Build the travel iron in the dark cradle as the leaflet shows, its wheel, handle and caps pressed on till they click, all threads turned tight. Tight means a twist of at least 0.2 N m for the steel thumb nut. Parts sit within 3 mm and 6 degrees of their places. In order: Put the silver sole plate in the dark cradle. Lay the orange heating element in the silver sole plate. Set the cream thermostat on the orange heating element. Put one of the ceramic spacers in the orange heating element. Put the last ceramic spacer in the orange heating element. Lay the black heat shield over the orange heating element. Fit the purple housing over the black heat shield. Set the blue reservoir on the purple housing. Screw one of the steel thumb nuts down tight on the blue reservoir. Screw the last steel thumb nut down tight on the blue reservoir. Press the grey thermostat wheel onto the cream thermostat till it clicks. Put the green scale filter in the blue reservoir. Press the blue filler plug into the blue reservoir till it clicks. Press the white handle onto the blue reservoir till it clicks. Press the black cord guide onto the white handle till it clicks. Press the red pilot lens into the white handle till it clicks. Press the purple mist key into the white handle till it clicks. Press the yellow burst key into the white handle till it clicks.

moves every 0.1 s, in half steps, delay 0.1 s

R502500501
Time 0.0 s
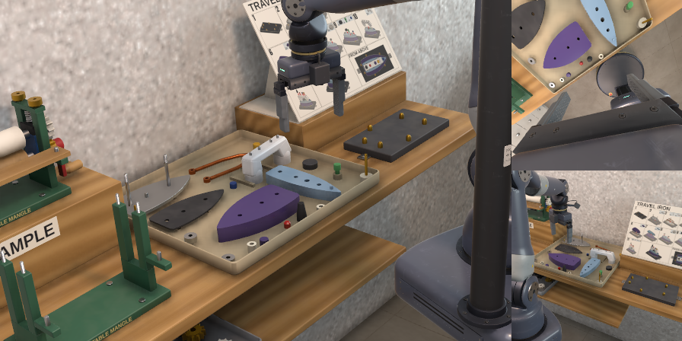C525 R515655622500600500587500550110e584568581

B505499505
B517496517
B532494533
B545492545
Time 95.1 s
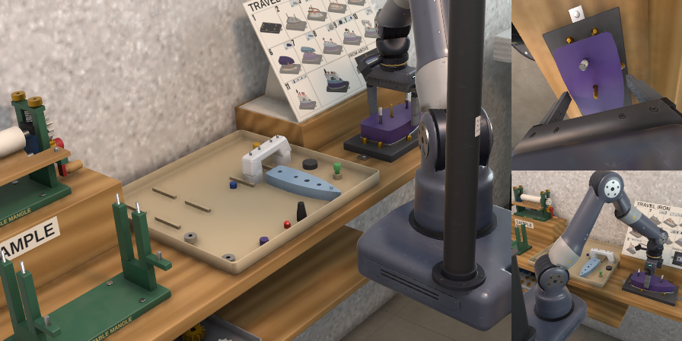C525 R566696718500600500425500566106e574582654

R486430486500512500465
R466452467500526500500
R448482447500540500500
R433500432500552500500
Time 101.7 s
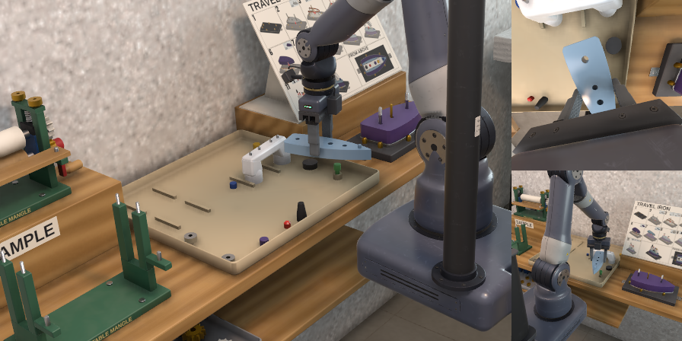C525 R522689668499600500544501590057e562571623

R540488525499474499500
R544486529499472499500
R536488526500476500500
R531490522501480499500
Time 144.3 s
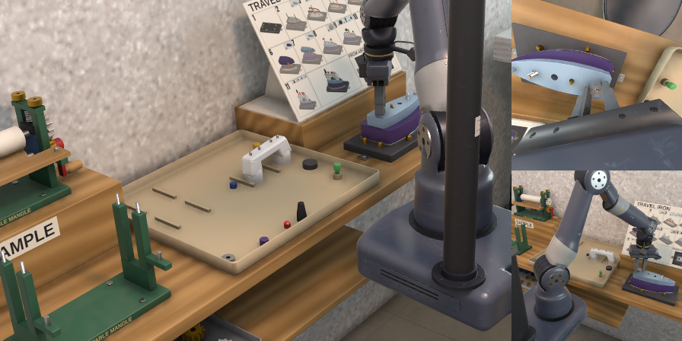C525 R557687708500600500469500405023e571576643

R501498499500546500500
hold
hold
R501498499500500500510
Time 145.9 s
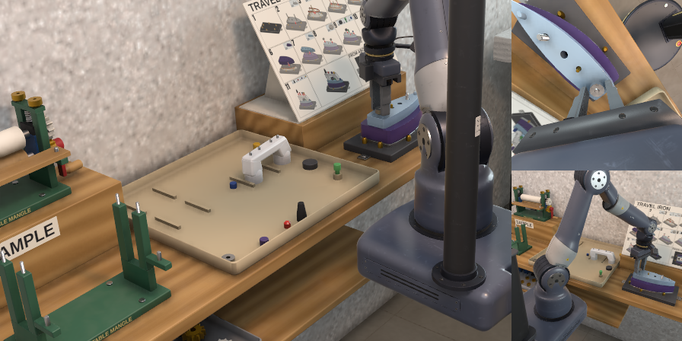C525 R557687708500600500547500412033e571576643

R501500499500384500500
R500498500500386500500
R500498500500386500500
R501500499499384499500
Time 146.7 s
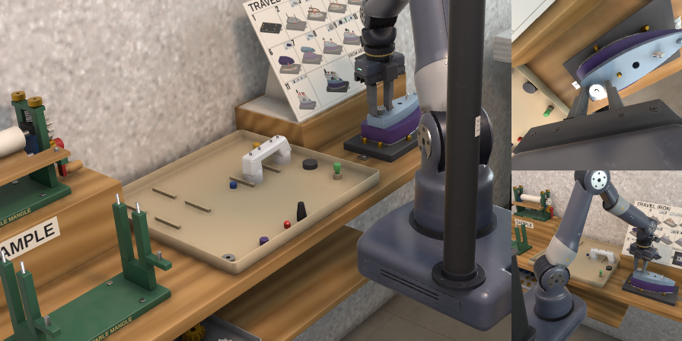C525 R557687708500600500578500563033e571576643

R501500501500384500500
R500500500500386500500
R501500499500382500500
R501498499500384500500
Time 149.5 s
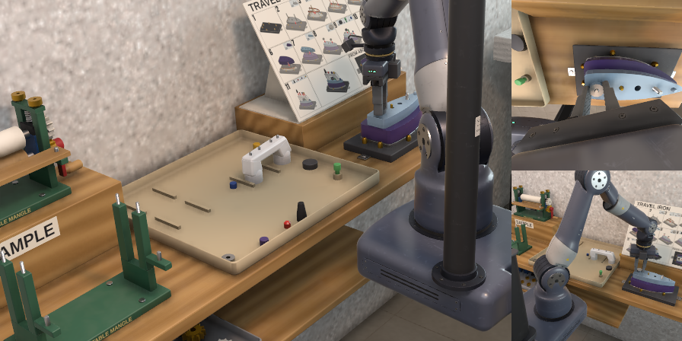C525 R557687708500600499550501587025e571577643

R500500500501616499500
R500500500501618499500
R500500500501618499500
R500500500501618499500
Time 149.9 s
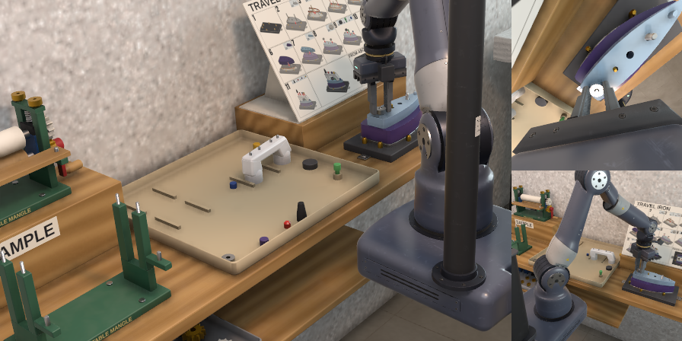C525 R557687708500600500598500519025e571577643

R500500500500616500500
R500500500500616500500
R500500500501618499500
R500500500501618499500
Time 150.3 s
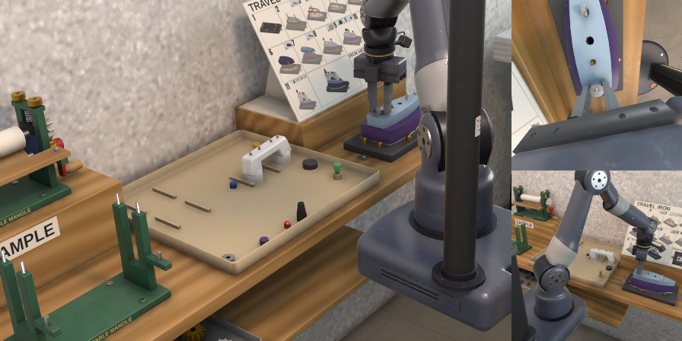C525 R557687708500600500577500437025e571576643

R501500499500618500500
R501500499501616501500
R501500499501608501500
R501500499500570500500
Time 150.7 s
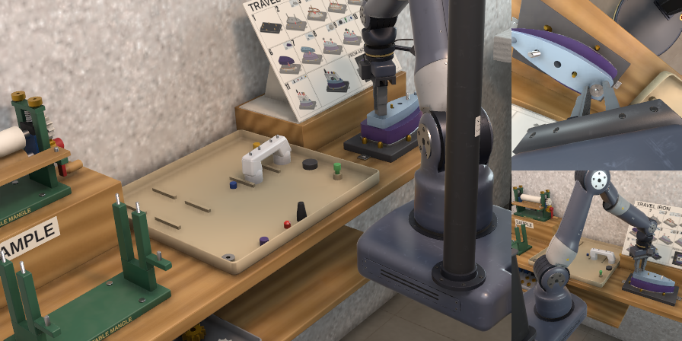C525 R557687708500600500501500400025e571576643

R501500499500526500500
hold
hold
R500500500500500500490
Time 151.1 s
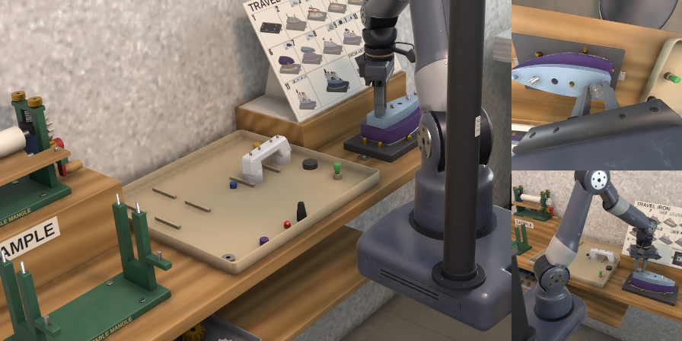C525 R557687708500600500470500405024e571576643

hold
R500500500500524500500
R500500500500570500500
R500498500500574500500
R501498499500542500500
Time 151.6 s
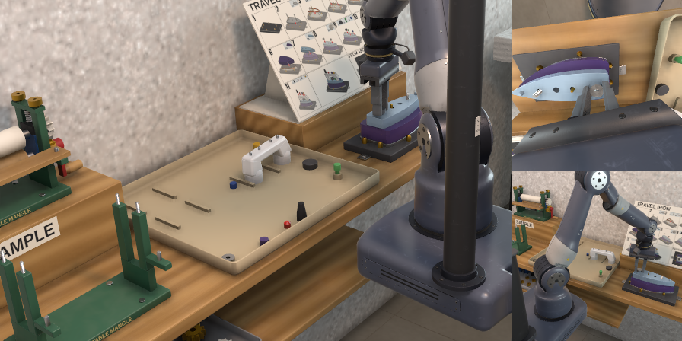C525 R557687708500600500443500418024e571576643

hold
hold
R501498499500504500514
hold
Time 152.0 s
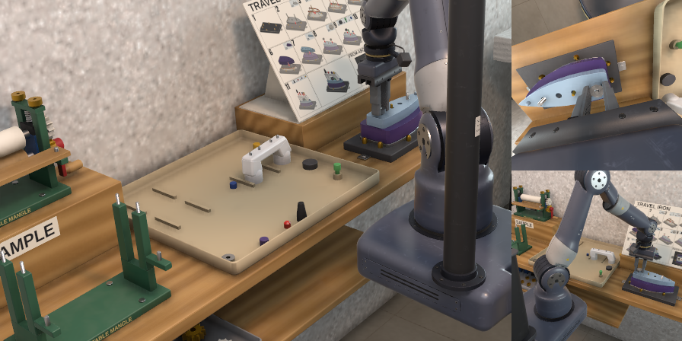C525 R557687708500600500435500424024e571576643

hold
R500500500
R500498500
R500482497
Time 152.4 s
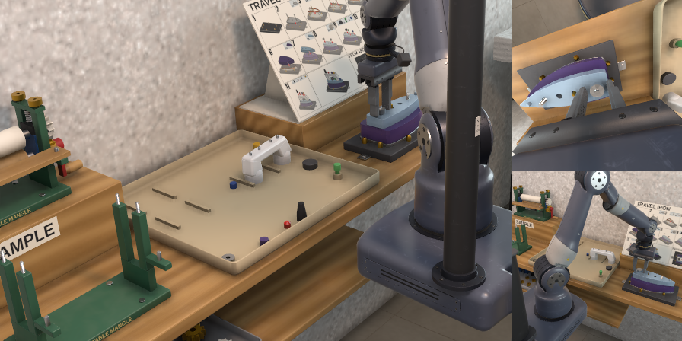C525 R557687708500600500434500425038e571576643

R497466494500498500495
R484460476501490499500
R468466452500482500500
R452484429500474500500
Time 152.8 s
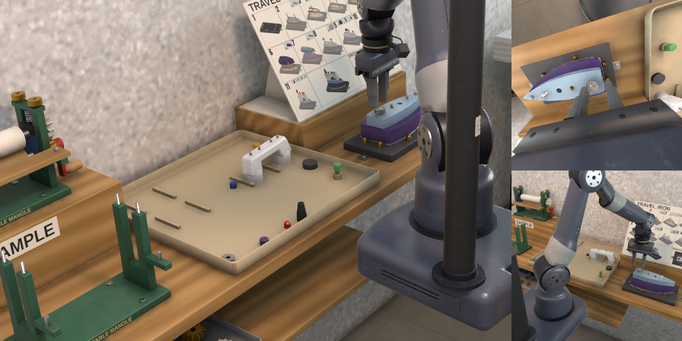C525 R555681705500600501437501422033e571574638

R441504415500468500500
R434514408500466500500
R435514409500466500500
R436514408499466501500
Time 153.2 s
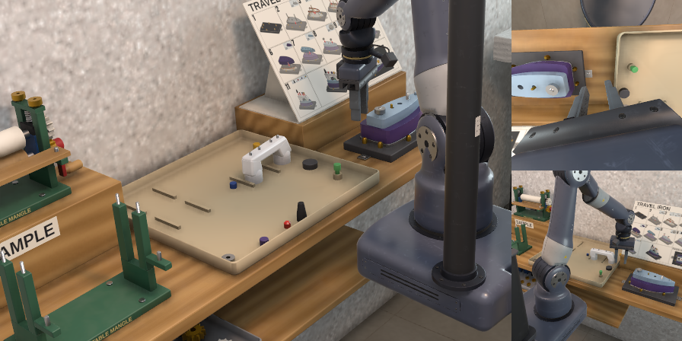C525 R542681686500600501457501410033e570571627

R435514406499464501500
R435514406499464501500
R434514408499466501500
R434514408499466501500
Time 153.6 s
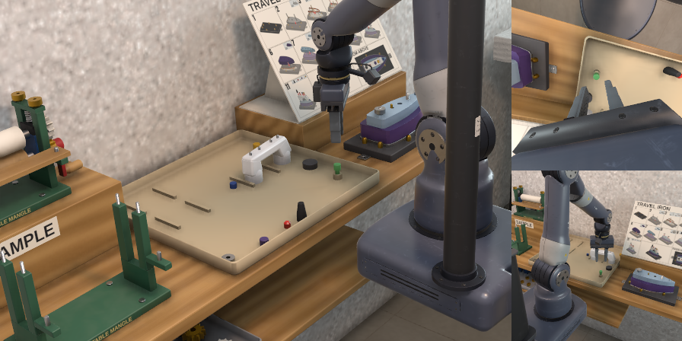C525 R528684666500600501483501401033e568569618

R435514409499466501500
R434514408499464501500
R434516408497464500500
R434516408497466500500
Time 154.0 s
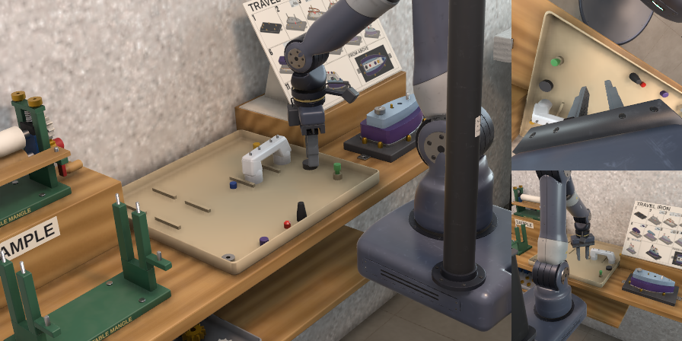C525 R514688645500600501509501400033e565569614

R434514408499466501500
R435514409499466501500
R434514408499464501500
R432514406499464501500
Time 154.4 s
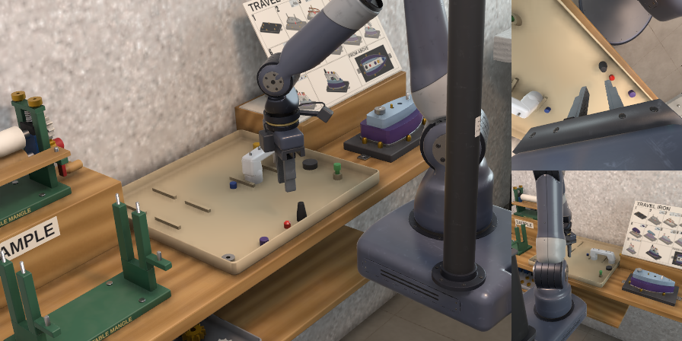C525 R500691625500600501534500406033e557570611

R432514406499466501500
R432516406499466501500
R432516406499464501500
R435514412499466501500
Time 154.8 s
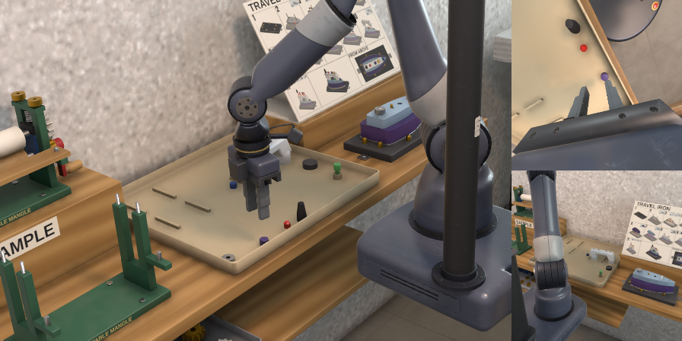C525 R485694605500600501558501418033e545574605

R438512417500468500500
R454510438499476499500
R471506458497484500500
R487502482
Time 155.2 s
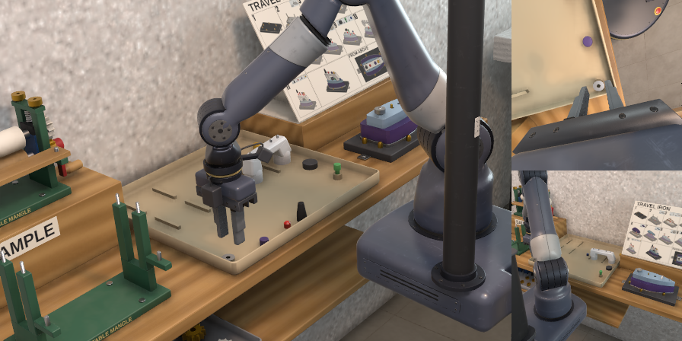C525 R474697589501600501574500432033e535579598

R494500494
R500500500
hold
hold
hold
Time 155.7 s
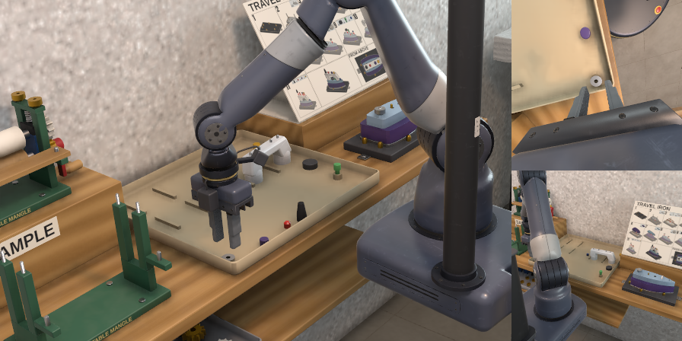C525 R473697587500600500575500433033e533580597

hold
hold
R501500504
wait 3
R501512501500500500503
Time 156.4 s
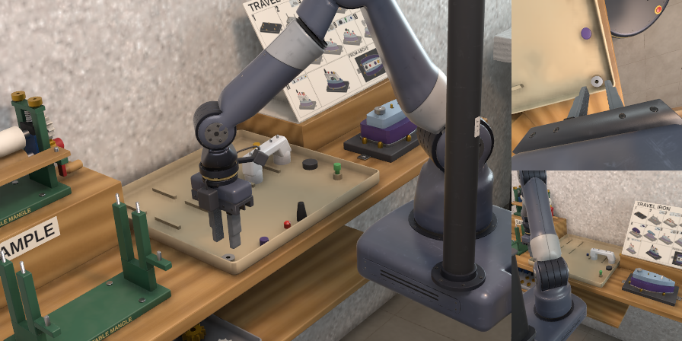C525 R473697587500600500575500433033e533580597

R501528501
R500532500
R500530500
R501528501
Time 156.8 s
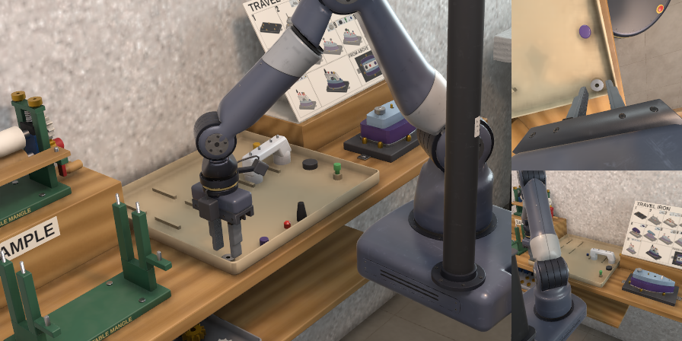C525 R472703587500600500575500433036e530582597

R501524501
R501512501
hold
hold
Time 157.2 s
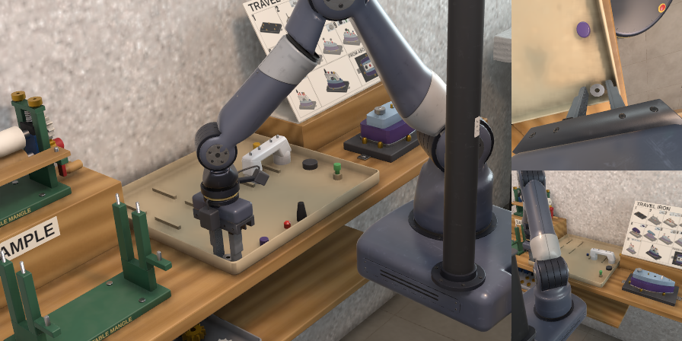C525 R472707588500600500575500433036e527584596

R501500501501500501480
hold
hold
hold
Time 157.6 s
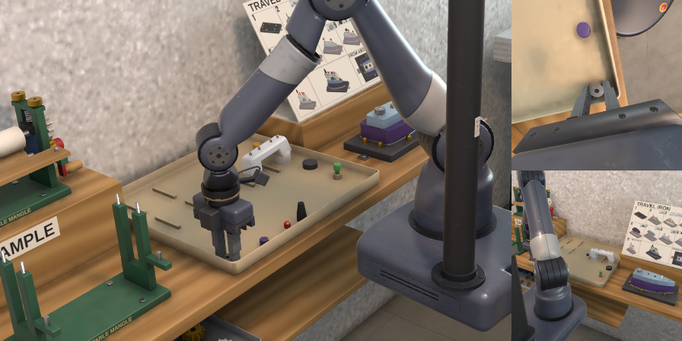C525 R472707588500600501575501433025e527584596

R503498500
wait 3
R501482501
R503462503500498500500
R510444513500490500500
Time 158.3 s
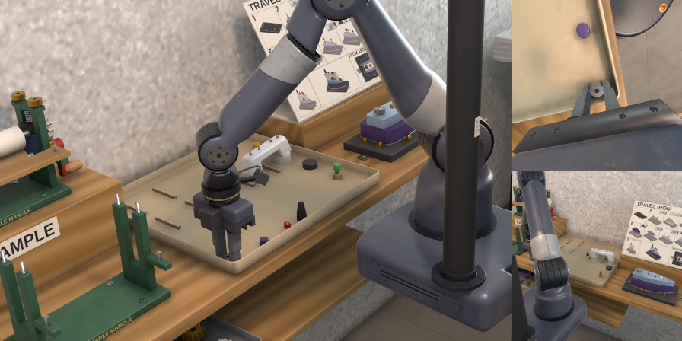C525 R473706588500600501575501433025e528583596

R520440528499482499500
R542452555499464499500
R559472577500446500500
R569480590500438500500
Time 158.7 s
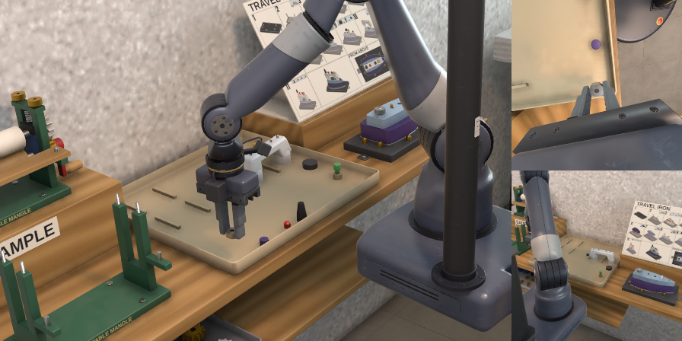C525 R477695594500600500584500445025e538577600

R572484592500436500500
R569486592501436499500
R568486591501436499500
R571484594501434499500
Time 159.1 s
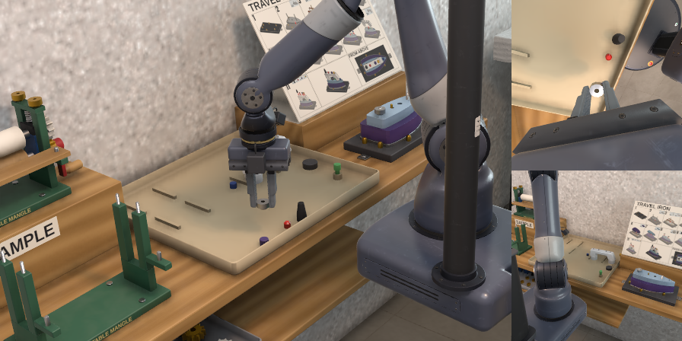C525 R491691613499600499599501489025e550572607

R569484590501436499500
R569486592501436499500
R569486592501436499500
R571486594500434500500
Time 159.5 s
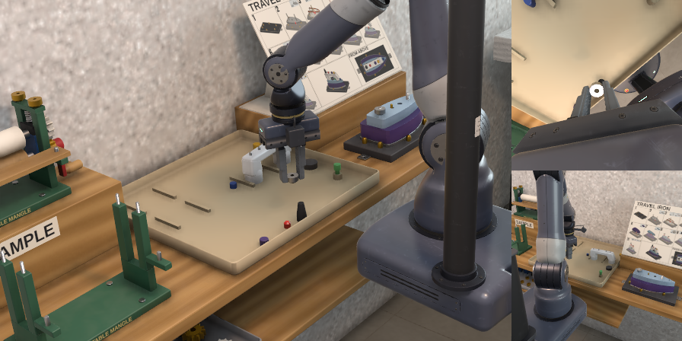C525 R506688633500600499593501537025e561569611

R568486591501436499500
R571484594501434499500
R571484594501434499500
R569486592501436499500
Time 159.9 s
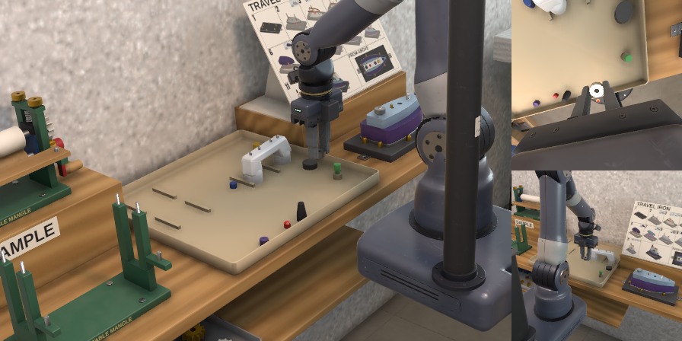C525 R521685653500600499564501577025e568568614

R568486594501436499500
R568486594501436499500
R568486594501436499500
R568486594501436499500
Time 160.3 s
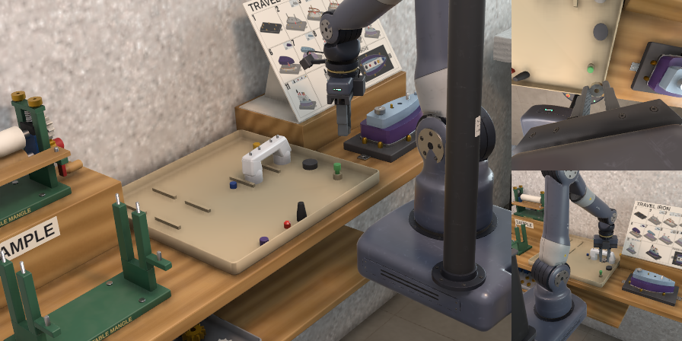C525 R535682673500600499521501598025e570569619

R568484594501436499500
R569484595501436499500
R569486592500436500500
R568486594500434500500
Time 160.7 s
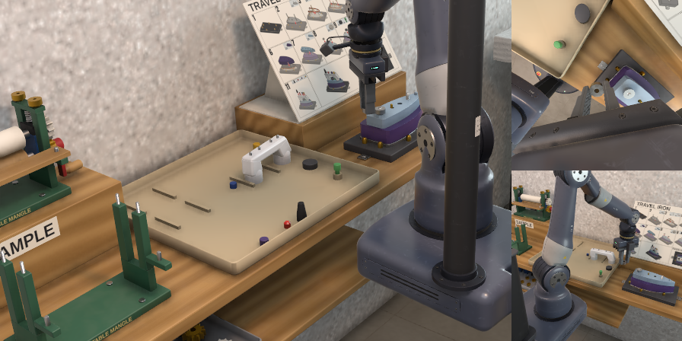C525 R550678693500600500474500597025e571571628

R568486594501434499500
R568486594501436499500
R566488590500438500500
R561496581500442500500
